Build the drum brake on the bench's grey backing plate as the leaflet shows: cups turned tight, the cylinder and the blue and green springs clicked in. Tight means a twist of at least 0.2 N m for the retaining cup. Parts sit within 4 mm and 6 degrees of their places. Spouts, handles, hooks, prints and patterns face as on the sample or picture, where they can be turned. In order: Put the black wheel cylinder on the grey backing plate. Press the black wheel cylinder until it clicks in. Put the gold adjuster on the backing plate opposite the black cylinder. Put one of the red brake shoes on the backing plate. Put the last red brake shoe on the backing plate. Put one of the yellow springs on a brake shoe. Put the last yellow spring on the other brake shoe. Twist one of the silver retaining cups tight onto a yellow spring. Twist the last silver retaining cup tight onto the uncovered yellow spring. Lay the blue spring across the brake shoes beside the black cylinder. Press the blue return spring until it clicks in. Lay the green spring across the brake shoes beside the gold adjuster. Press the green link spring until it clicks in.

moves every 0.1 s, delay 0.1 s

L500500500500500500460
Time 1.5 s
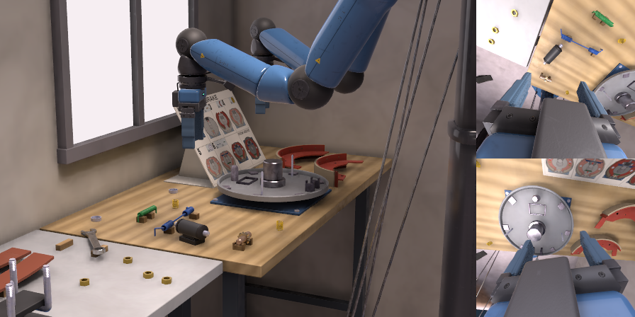C513 R514597818500600500515500599094e567564764 L470597702500600500515500599094e535557660

R499506497500500501500 L500506499500502500500
R498516491500500503500 L500515498500506500500
R497526483501500507500 L499526496500510500500
R496531475502500510500 L498536495500514500500
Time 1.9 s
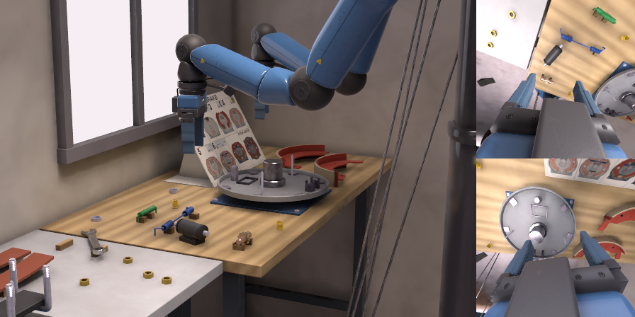C513 R514602816496600500515500599094e569564762 L469602702500600500521500598070e535557659

R494520469502500513500 L499542494500516500500
R492499466502500516500 L499542494500516500500
R493478470502500515500 L499540495501516501500
R495463476502500512500 L499539497501516501500
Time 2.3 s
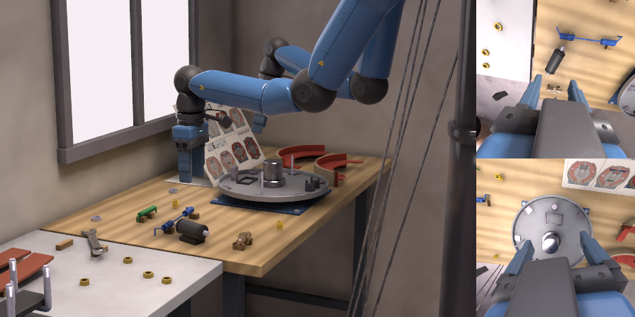C513 R511607802476597503515500599094e581569749 L469620700501600500544500590054e536558658

R495456481501500510500 L500537498500516500500
R495455485501500509500 L499533500500516500500
R497462488501500507500 L499529500500512501500
R498472492500500505500 L500522500500506501500
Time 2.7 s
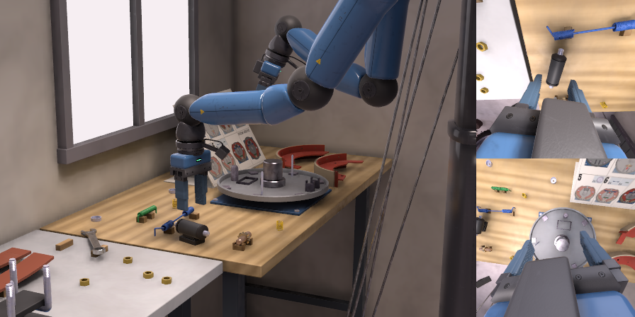C513 R509587794461592506515500599094e586569744 L469636699501600500564500577054e534557658

R499483495 L501514500500503500500
R500492498
R500498500
hold
